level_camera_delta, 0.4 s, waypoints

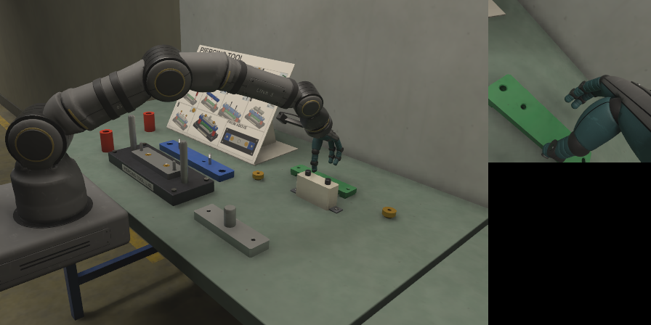R 212 445 1024, 0 100 0, 75 0 66, 61, tips 12 3 105, 20 76 106, 6 76 105. Base. Camera 500, 1 40 92, 100 -2 0

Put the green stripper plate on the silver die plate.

R500538499500500500501i500500500m500500500 B500500500
